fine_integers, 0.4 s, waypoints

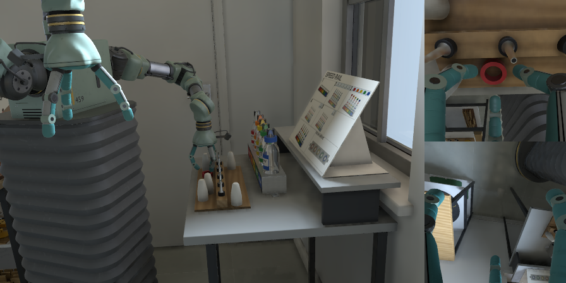R 378 -358 400, 0 0 -100, 0 100 0, 142, tips 0 -82 147, 71 41 147, -71 41 147. L 323 352 53, 0 0 -100, 75 -66 0, 55, tips 0 36 146, 31 -18 147, -31 -18 146. Base. Camera 828 -875 516, -35 90 -27, 94 34 -7
37752,-35794,40017,-5,-31404,-25,14210,0,-8182,14668,7069,4080,14674,-7070,4080,14674,32350,35243,5289,-28602,-12945,21,5522,0,3593,14646,3056,-1808,14654,-3051,-1795,14633,0,0,0

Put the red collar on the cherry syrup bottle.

37771,-35795,40007,-7,-31414,-31,14210,0,-8180,14669,7068,4079,14675,-7068,4079,14675,32179,35556,2393,-28609,-12940,12,5513,0,3572,14640,3114,-1777,14666,-3108,-1765,14626,5,-9,-2
